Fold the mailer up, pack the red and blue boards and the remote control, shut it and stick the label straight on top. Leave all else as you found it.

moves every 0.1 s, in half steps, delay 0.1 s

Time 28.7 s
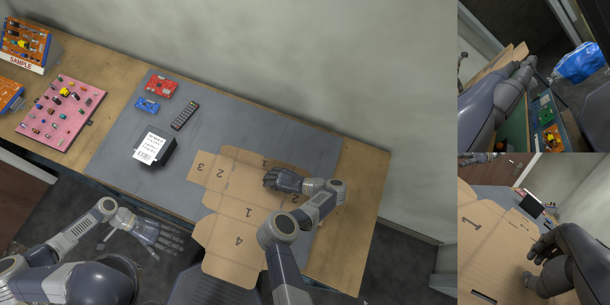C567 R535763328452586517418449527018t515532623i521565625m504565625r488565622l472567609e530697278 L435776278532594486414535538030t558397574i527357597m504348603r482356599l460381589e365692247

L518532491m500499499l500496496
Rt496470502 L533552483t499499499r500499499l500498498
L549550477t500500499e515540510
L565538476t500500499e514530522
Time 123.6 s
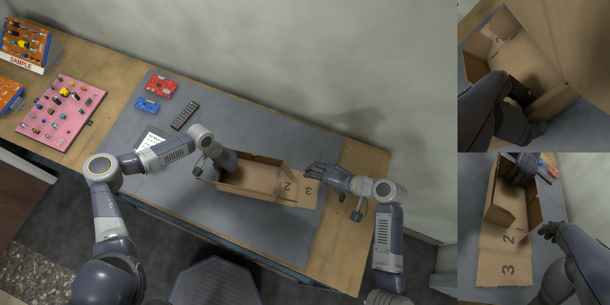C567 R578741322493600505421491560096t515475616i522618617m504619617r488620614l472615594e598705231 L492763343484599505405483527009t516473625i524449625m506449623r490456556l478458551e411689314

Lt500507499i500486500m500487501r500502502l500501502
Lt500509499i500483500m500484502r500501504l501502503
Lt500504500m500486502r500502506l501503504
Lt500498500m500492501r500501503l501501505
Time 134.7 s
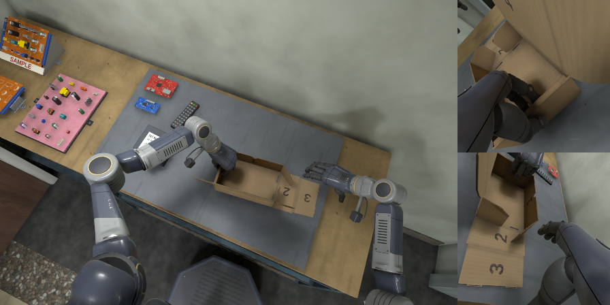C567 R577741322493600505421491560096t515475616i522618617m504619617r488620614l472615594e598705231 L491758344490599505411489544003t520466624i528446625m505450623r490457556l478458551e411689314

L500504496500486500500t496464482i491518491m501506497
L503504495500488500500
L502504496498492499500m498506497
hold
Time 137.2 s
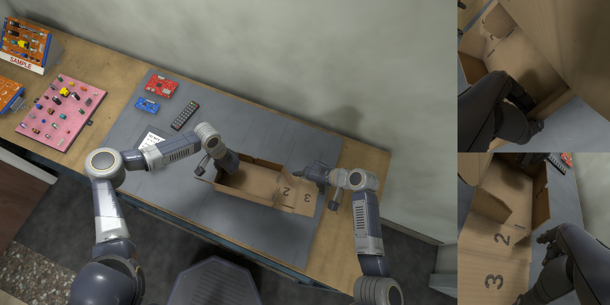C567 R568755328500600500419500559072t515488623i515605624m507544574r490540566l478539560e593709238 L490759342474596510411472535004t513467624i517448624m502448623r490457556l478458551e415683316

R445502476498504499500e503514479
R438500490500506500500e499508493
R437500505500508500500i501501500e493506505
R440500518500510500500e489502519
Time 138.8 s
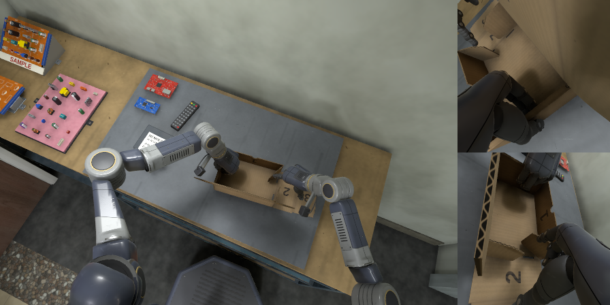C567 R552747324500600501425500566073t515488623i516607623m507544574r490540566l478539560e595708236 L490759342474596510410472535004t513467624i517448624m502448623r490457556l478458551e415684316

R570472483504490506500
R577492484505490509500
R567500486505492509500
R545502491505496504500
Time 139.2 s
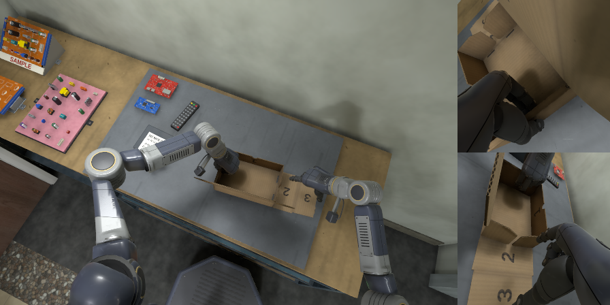C567 R566742320494600504420493560072t515488623i516606623m507544574r490540566l478539560e597708230 L490759342474596510411472535004t513467624i517448624m502448623r490457556l478458551e415684316

R517502497
hold
hold
hold
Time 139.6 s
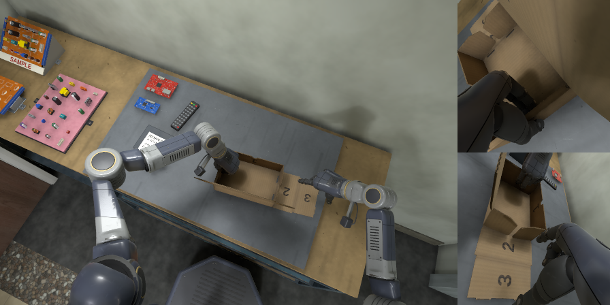C567 R570742319493600506420491559072t515488623i516606623m507544574r490540566l478539560e597709229 L490759342474596510410472535004t513467624i517448624m502448623r490457556l478458551e415684316

hold
R500502504
R499502506
hold
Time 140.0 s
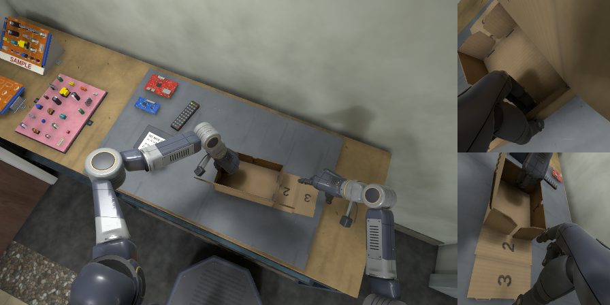C567 R570742319493600506420491559072t515488623i516606623m507544574r490540566l478539560e597708229 L490759342474596510411472535004t513467624i517448624m502448623r490457556l478458551e415684316

hold
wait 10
R504512502501498503500t500502500i500496501
R510522503502496505500t500510502i499483501e497506496
R510526503502498505500t499512501i499482496e497506496
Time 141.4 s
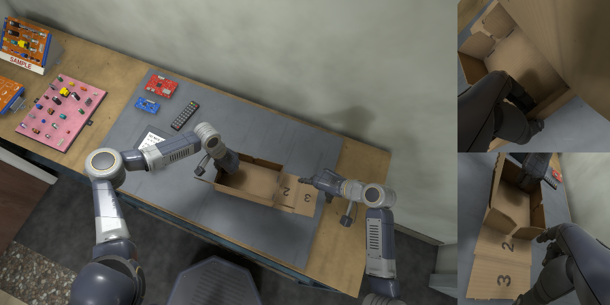C567 R571744319492599506419490558070t515489623i516603624m507544574r490540566l478539560e597709229 L490759342474596510411472535004t513467624i517448624m502448623r490457556l478458551e415684316

R512526503503498504500t500513500i500485492
R510528503503496504500t500511494i501487483
R510526503505496504500t500512487i501489487
R510526503504498506500t501512484i500496493
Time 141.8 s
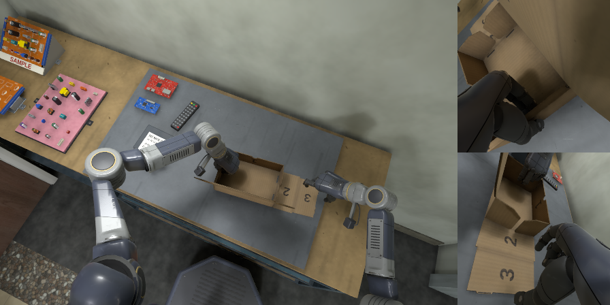C567 R573750320488599508418486556041t515506622i516579612m507544574r490540566l478539560e595712229 L490759342474596510411472535004t513467624i517448624m502448623r490457556l478458551e415684316

R509526504t501511487i500498498
R507528503501498503500t500507497i501494498m500500499r500500499l501500499
R505528503503498504500t500501498i500498500m499500500r500501500
R501530503t500501498r500501500
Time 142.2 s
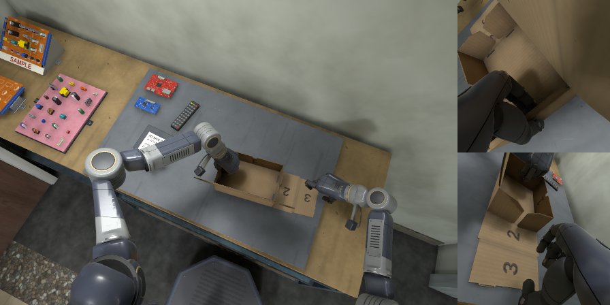C567 R575755320485598510418482555026t516518608i517573607m507544574r490540566l479539560e593714229 L490759342474596510411472535004t513467624i517448624m502448623r490457556l478458551e415684316

R498530504t500500498r500500501
R498530504i500501500
R499530502
R497528501
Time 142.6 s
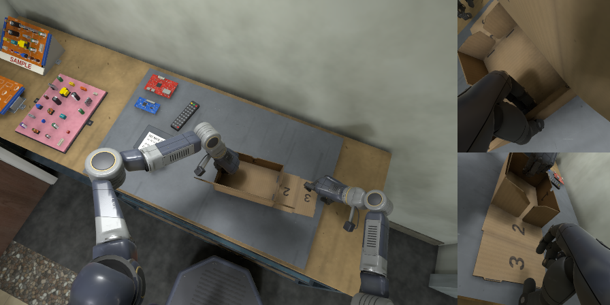C567 R575762320484598510418481554026t516518607i516575608m506544574r490540566l479539559e591716230 L490759342474596510411472535004t513467624i517448624m502448623r490457556l478458551e415684316

R496528503e497502501
R496526503
R496524503
R492516503
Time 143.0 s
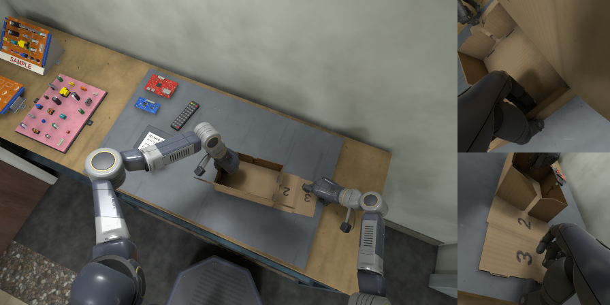C567 R575768320484598510418481554026t516518607i516575608m506544574r490540566l479539559e590717230 L490759342474596510411472535004t513467624i517448624m502448623r490457556l478458551e415684316

R489506504
R487506505
R484506506
Rt501501500
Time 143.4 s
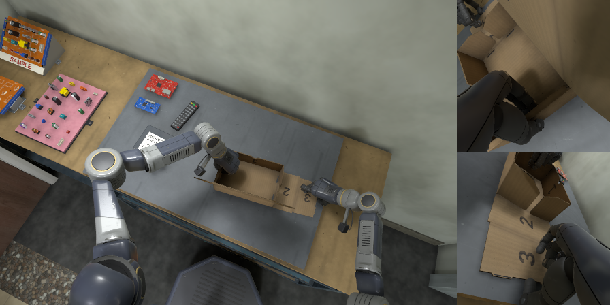C567 R574768321485598511418482555027t515517607i516575608m506544574r490540566l479539559e590717230 L490759342474596511411472535004t513467624i517448624m502448623r490457556l478458551e415684316

R489506504501498503500
R489502504504502506500
R491496505507506512500t502503499
R491488505510508516500
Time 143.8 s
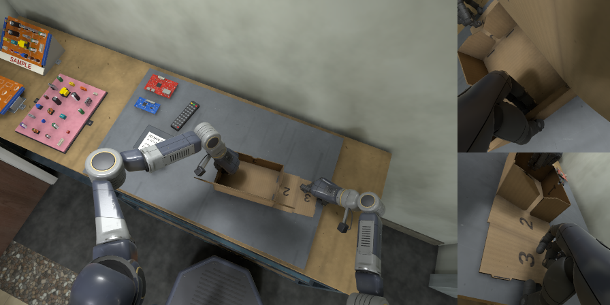C567 R574768321483598513419479555028t515517607i516575608m506544574r490540566l479539559e590719229 L490759342474596511411472535004t513467624i517448624m502448623r490457556l478458551e415684316

R490482506513510520500
R488474506515512520500t503504498
R486472506515512520500
R480468508518514522500t503505498
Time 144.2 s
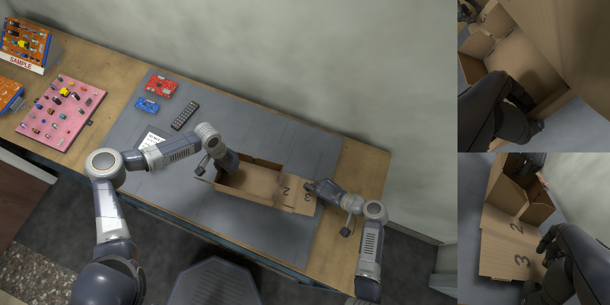C567 R574763321472593524428463559028t516517607i516575608m506544574r490540566l479539559e587723224 L490759342474596511411472535004t514467624i517448624m502448623r490457556l478458551e415684316

R473466509519514525500
R466466510521512526500e473532473
R458466513522510524500t502504499 L496522505
R453472515517506519500
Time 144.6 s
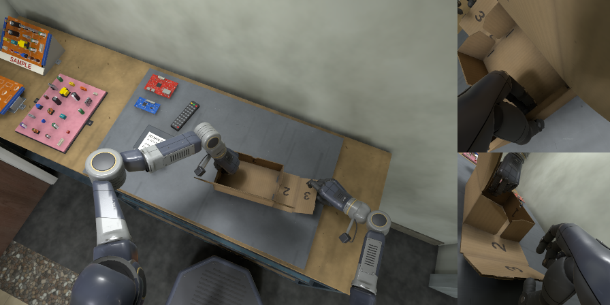C567 R571754323460582541442443558024t517520605i516575608m506544574r490540566l479539559e582729218 L490759342474596511411472534004t514467624i517448624m502448623r490457556l478458551e415684316

R457478515513504515500
R486490506500500500500t501499501
R521504499485496486500
R541518493480492481500t500497502
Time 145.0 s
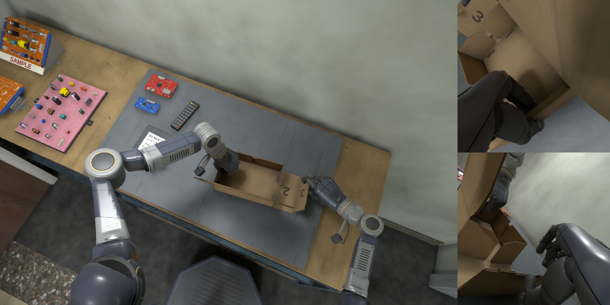C567 R567749324458579544444439556023t518522605i516575608m506544574r490540566l479539559e582729218 L490759342474596510410472535004t514467624i517448624m502448623r490457556l478458551e415684316

R543530490482490482500t499497501
R538540490487492485500t498498501
R531544491492494489500e514482511
R518530495
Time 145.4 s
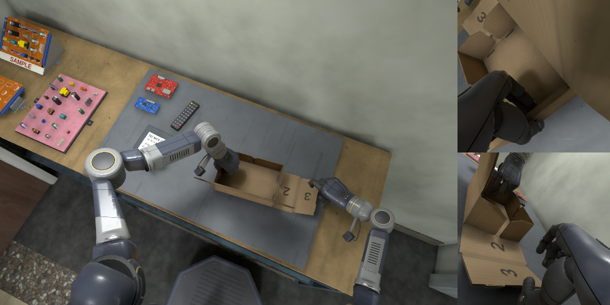C567 R576757321465588531434453559026t517519607i516575608m506544574r490540566l479539559e587724222 L490759342474596510410472535004t514467624i517448624m502448623r490457556l478458551e415684316

hold
hold
hold
hold
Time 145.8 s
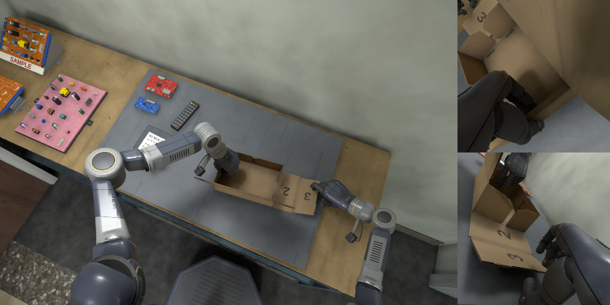C567 R577760321466589530433454559026t516519607i516575608m506544574r490540566l479539559e587724222 L490759342474596510411472535004t514467624i517448624m502448623r490457556l478458551e415684316

R493520505
R485536508501502503500
R470524512505504504500
R457502515505504507500
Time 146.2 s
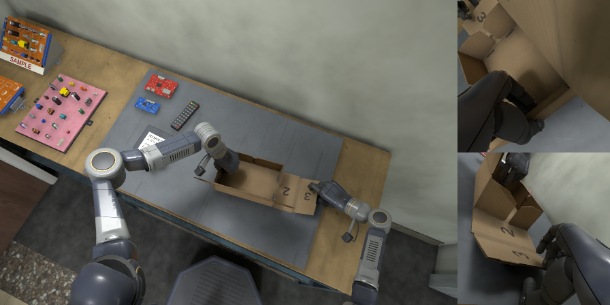C567 R574764322465588532435452559026t516519607i516575608m506544574r490540566l479539559e585726222 L490759342474596510411472535004t514467624i517448624m502448623r490457556l478458551e415684316

R457482515507506508500
R461466512507506508500
R466448510507506508500e494508484
R465436512507506508500e500504487
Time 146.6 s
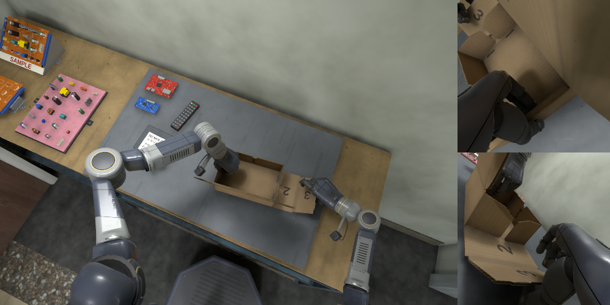C567 R565757325461584539441445559026t516519607i516575608m506544574r490540566l479539559e581729220 L490759342474596510411472535004t514467624i517448624m502448623r490457556l478458551e415684316

R455430514506504505500
R445430518505502504500
R430440521t502502498r500499499
R420452523
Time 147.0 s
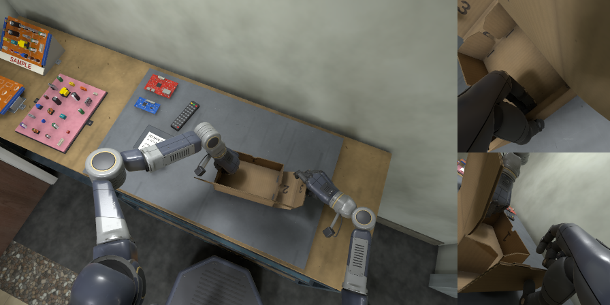C567 R555741328460581542443442558028t514517607i516575608m506545575r490540567l479539559e581729220 L490759342474596511411472535004t514467624i517448624m502448623r490457556l478458551e415684316

R414468527t503502498m501498499e500496522
R410486530497500501500t504503499m501498500e499494526
R416502526495498497500t504503499e498492532
R431510522494496495500t504503498m500497500
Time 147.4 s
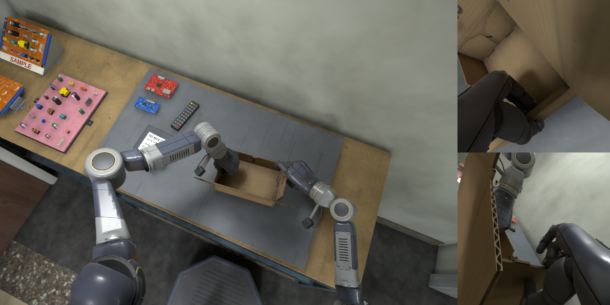C567 R537735333461583541442444559029t515517607i516575608m506545576r490540566l479539559e582727226 L490759342474596511411472535004t514467624i517448624m502448623r490457556l478458551e415684316

R457514515t504504498
R491504505m500500499
R528502493499500502500t502500500
R556500485
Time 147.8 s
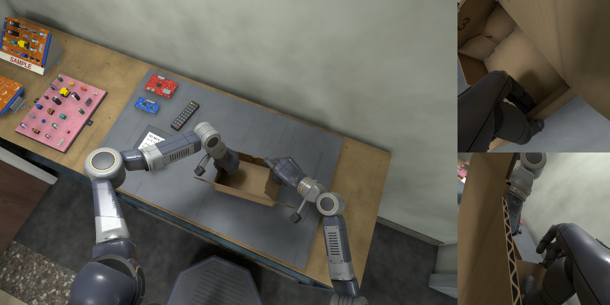C567 R534737334461584538440446559024t519521605i516575608m506543574r490540566l479539559e582727228 L490759342474596510410472535004t514467624i517448624m502448623r490457556l478458551e415684316

R579502478498498499500t501499501
R590506475497498496500t499499501e522488477
R596506476495498496500t497499501e527480480
R596504476494496495500e528476487
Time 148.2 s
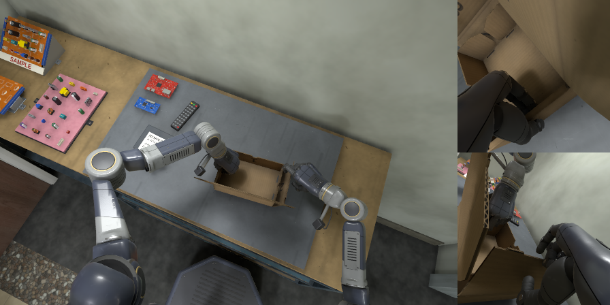C567 R553738328463585537439448559025t518519606i516575608m506544574r490540566l479539559e586725222 L490759342474596510410472535004t514467624i517448624m502448623r490457556l478458551e415684316

R595494475491494491500t498499500e533468496
R590484475490492488500e539458503
R577480479490492488500e537456507
R559480484491494491500
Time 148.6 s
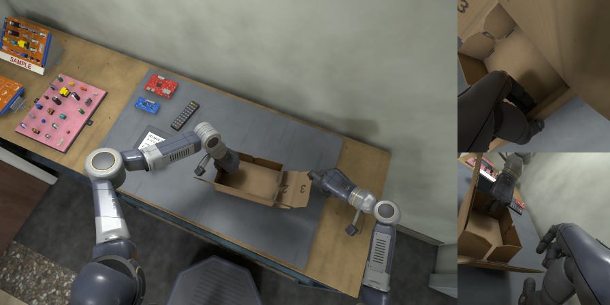C567 R571736323466589530433455559026t516519606i516575608m506544574r490540566l479539559e592719222 L490759342474596510410472535004t514467624i517448624m502448623r490457556l478458551e415684316

R533488492495496493500
hold
hold
hold
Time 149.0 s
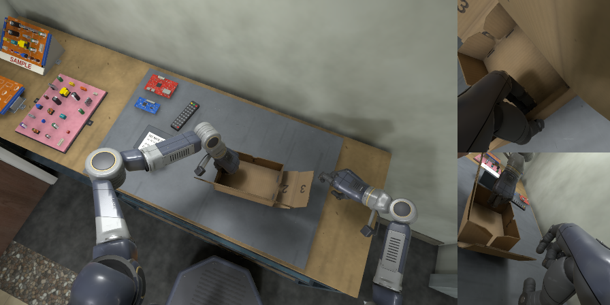C567 R578734321469591527430459559026t516518606i516575608m506544574r490540566l479539559e595714223 L490759342474596510410472535004t514467624i517448624m502448623r490457556l478458551e415684316

hold
Rt500498504i500503505m500500504
R499500502t503491512i501513514m499505523
Rt500481517i503523516m498528544
Rt497474512i505524510m497552544
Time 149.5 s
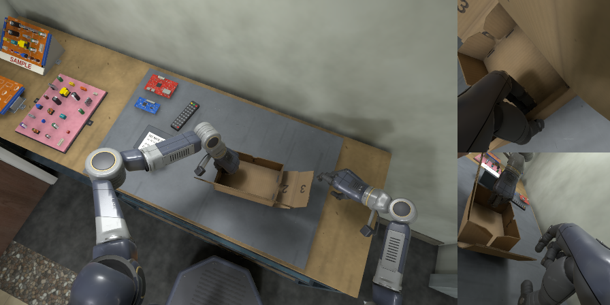C567 R578734321469591526430459559044t518510618i517589622m505548598r490540566l479539559e595714223 L490759342474596510410472535004t514467624i517448624m502448623r490457556l478458551e415684316

Rt498479505i505513503m500556527
Rt499488500i505504501m503535507
Rt500495499i503503499m503517500
hold
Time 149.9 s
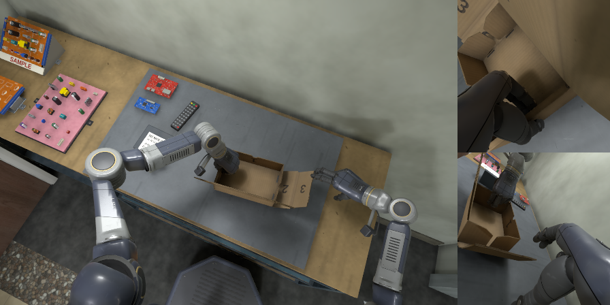C567 R578733321469591526430459559096t516489623i523604625m506603625r490540566l479539559e596714223 L490759342474596510410472535004t514467624i517448624m502448623r490457556l478458551e415684316

hold
Rm500501500
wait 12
R509512478503506504500t500514502i501495500m500492500
R520528454504510506500t500518502i500491500m500488500
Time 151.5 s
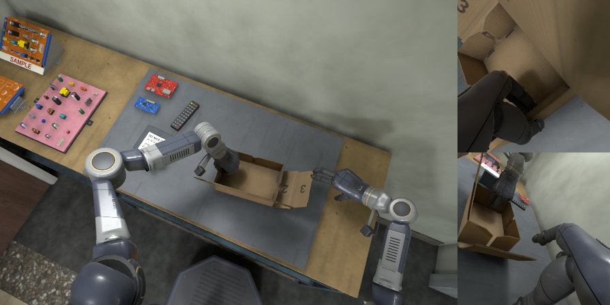C567 R578734320469591527430459559096t515488623i523602626m507606625r490540566l479539559e595716220 L490759342474596510410472535004t514467624i517448624m502448623r490457556l478458551e415684316

R514544458504510506500t500516501m500488500
R501556476505506504500t500506500i500496498m500488500
R485558495505500504500t500504500i500494499m500495500e476528486
R471550508504496506500t500503500i500497500m500495500e479520501
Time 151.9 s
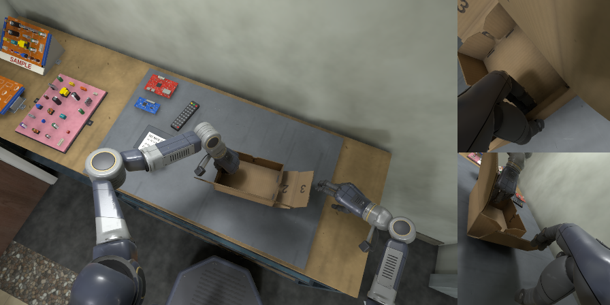C567 R580744312467589532436454562071t515505624i523592626m506590625r490540566l479539559e589724213 L490759342474596511410472535004t514467624i517448624m502448623r490457556l478458551e415684316

R458528518510490512500i500496500m500496500e480518515
R449508522515486519500t500504500i500499500m500498500e480516524
R446500525518482522500t500513500i500495500m500494500r500501498l500500499e482510533
R448498526518478522500t501523498i500490500m500490499r500500497l500500497e486504542
